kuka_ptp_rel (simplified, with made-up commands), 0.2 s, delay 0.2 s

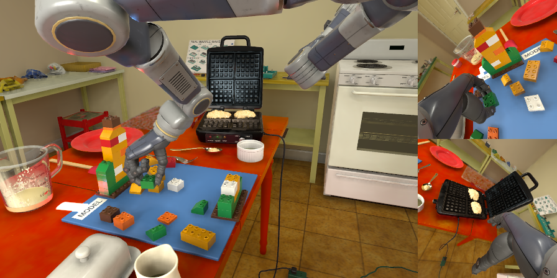R joints 16 53 61 97 -10 -113 -74, 397 -502 239, 0 0 -100, 100 -1 0, 96, tips 15 -12 123, 21 106 124, 4 106 125, -13 107 122, -28 104 102. L joints 34 79 -125 95 34 -69 117, 500 187 79, 1 0 -100, -87 -49 -1, 25, tips 15 -27 124, 24 -67 125, 7 -67 125, -10 -40 59, -21 -40 54. Torso joints 627. Base. Camera -2 584 414, 58 -73 -35, -79 -62 -2

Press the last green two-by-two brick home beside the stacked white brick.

R: PTP_REL {A1 -0.01, A2 -0.07, A3 0.06, A4 -0.04, A5 0.05, A6 0.09, A7 -0.03}
L: PTP_REL {A1 -1.05, A2 -1.83, A3 -1.93, A4 7.56, A5 -3.62, A6 -6.64, A7 5.00}
L: GRIP(10.2)
